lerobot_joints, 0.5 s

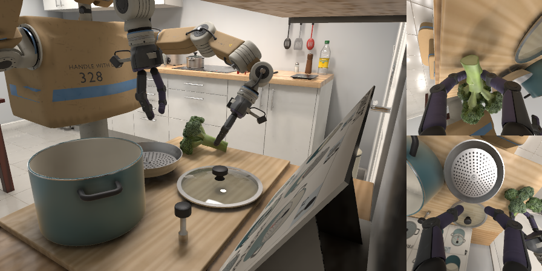R joints 133 14 -111 98 -70 28 70, 422 -135 174, 17 5 -98, -26 97 0, 39, tips 0 -29 146, 0 27 147. L joints 101 -1 -135 39 -39 73 -91, 479 71 45, -32 -49 -81, 41 -84 35, 22, tips 0 18 145, 0 -20 146. Torso joints 454. Base. Camera 870 -644 341, -50 80 -32, 85 53 2
{"right_j1.pos": 133.0, "right_j2.pos": 14.2, "right_j3.pos": -111.2, "right_j4.pos": 98.4, "right_j5.pos": -69.7, "right_j6.pos": 28.1, "right_j7.pos": 69.6, "right_grip.pos": 31, "right_thumb_x.pos": 0.0, "right_thumb_y.pos": -28.6, "right_thumb_z.pos": 146.1, "right_index_x.pos": 0.0, "right_index_y.pos": 27.4, "right_index_z.pos": 146.7, "left_j1.pos": 101.0, "left_j2.pos": -1.1, "left_j3.pos": -135.3, "left_j4.pos": 38.8, "left_j5.pos": -39.1, "left_j6.pos": 73.4, "left_j7.pos": -91.3, "left_grip.pos": 17, "left_thumb_x.pos": 0.0, "left_thumb_y.pos": 18.4, "left_thumb_z.pos": 145.1, "left_index_x.pos": 0.0, "left_index_y.pos": -20.0, "left_index_z.pos": 145.9, "t1.pos": 453.7, "forward.pos": 0.0, "left.pos": 0.0, "turn_left.pos": 0.0}

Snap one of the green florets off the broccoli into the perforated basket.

{"right_j1.pos": 129.9, "right_j2.pos": 11.9, "right_j3.pos": -110.4, "right_j4.pos": 92.0, "right_j5.pos": -68.1, "right_j6.pos": 31.7, "right_j7.pos": 67.7, "right_grip.pos": 31, "right_thumb_x.pos": 0.0, "right_thumb_y.pos": -28.5, "right_thumb_z.pos": 145.7, "right_index_x.pos": 0.0, "right_index_y.pos": 27.6, "right_index_z.pos": 146.4, "left_j1.pos": 104.2, "left_j2.pos": 6.5, "left_j3.pos": -126.4, "left_j4.pos": 52.4, "left_j5.pos": -43.7, "left_j6.pos": 61.9, "left_j7.pos": -94.6, "left_grip.pos": 6, "left_thumb_x.pos": 0.0, "left_thumb_y.pos": -11.6, "left_thumb_z.pos": 129.3, "left_index_x.pos": 0.0, "left_index_y.pos": 23.4, "left_index_z.pos": 119.0, "t1.pos": 453.7, "forward.pos": 0.0, "left.pos": 0.2, "turn_left.pos": 0.0}
